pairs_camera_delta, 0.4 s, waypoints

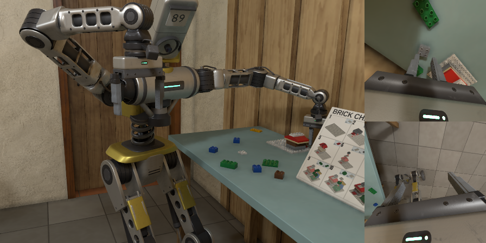R -104 -36 816, -1 97 23, -74 15 -65, 110. L 591 96 1489, -1 97 24, -82 -15 56, 30. Base. Camera 497, 1 -97 -23

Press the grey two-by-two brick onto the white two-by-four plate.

R: position x=+0 y=+0 z=+0 | L: position x=+1 y=+13 z=-1 rotation rx=-0.2 ry=+2.2 rz=+0.1 | base forward=+0 left=+0 turn_left=+0.0
